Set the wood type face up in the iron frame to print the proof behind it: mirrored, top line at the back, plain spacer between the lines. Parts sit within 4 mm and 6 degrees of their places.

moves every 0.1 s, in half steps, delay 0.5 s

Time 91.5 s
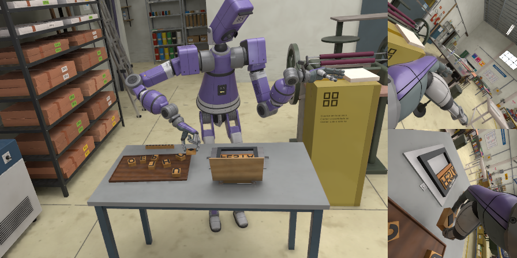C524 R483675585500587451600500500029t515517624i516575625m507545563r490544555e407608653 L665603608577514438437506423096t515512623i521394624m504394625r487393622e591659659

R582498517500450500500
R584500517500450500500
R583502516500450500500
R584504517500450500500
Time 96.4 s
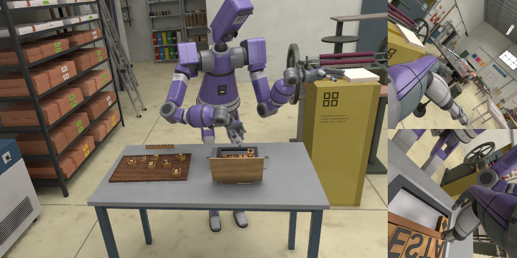C524 R539676600536592483543500590038t516510625i515583626m507543573r490541563e449636619 L665603608577514438437506423096t515512623i521394624m504394625r487393622e591659659

R422500502513546509500
R422500499513546509500
R422500499514546507500
R423500500514544504500
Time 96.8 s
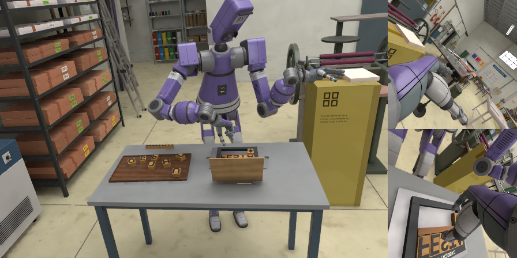C524 R522675601520596479571500570038t515511624i515583626m507543574r490540566e433631628 L665603608577514438437506423096t515512623i521394624m504394625r487393622e591659659

R421500501514546504500
R421500501517546504500
R422500499515544503500
R422500499513544502500
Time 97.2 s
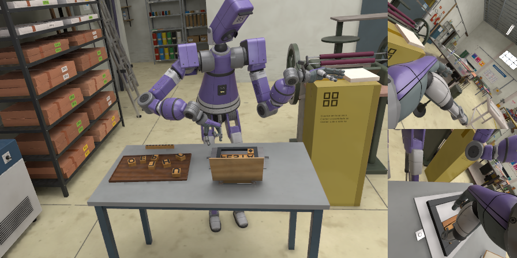C524 R505675601507598484591500542038t515511624i515583626m507543574r490540566e420623638 L665603608577514438437506423096t515512623i521394624m504394625r487393622e591659659

R419500500514546500500
R417500499517546497500
R419500500517546497500
R419500500515546495500
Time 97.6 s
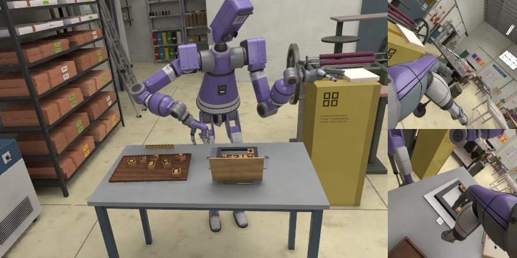C524 R486675601500600496600500505038t515511624i515583626m507543574r490540566e409610648 L665603608577514438437506423096t515512623i521394624m504394625r487393622e591659659

R419500500513544494500
R416500500513546494500
R418500501514546493500
R416502500513546492500
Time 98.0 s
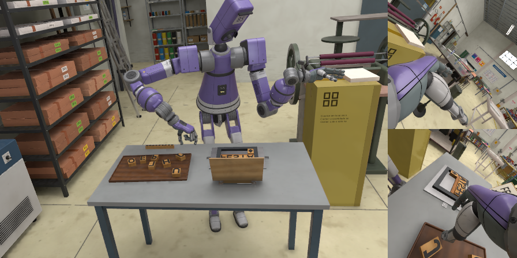C524 R468675602502600507595500470038t515511624i515583626m507543574r490540566e404592654 L665603608577514438437506423096t515512623i521394624m504394625r487393622e591659659

R416504500509546489500
R418506501510544488500e497494527
R427508502509540489500e496506528
R438510503507534490500e495518526
